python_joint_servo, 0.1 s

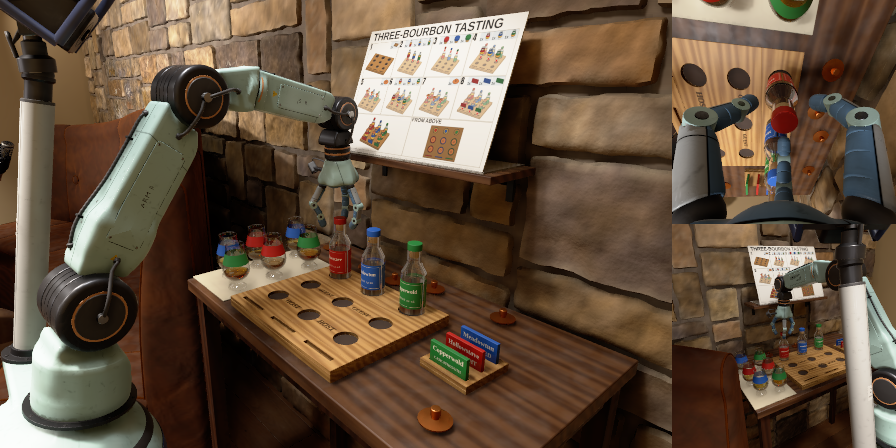R joints -6 16 76 0 73 30, 529 57 172, 6 3 -100, 91 -42 4, 65, tips 0 -41 146, 35 20 147, -35 20 146. Torso joints 157. Base. Camera -148 -772 486, 60 75 -29, 78 -63 -1
arm.servo_j([-0.101, 0.288, 1.324, 0.007, 1.267, 0.527])
arm.gripper.move(0.065)
arm.move_thumb(0.000, -0.041, 0.146)
arm.move_index(0.035, 0.020, 0.147)
arm.move_middle(-0.035, 0.020, 0.146)
torso.move(0.157)
base.move(0.000, 0.000, 0.000)

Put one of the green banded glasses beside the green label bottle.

arm.servo_j([-0.102, 0.283, 1.307, 0.007, 1.289, 0.528])
arm.gripper.move(0.066)
arm.move_index(0.036, 0.021, 0.146)
arm.move_middle(-0.036, 0.021, 0.147)
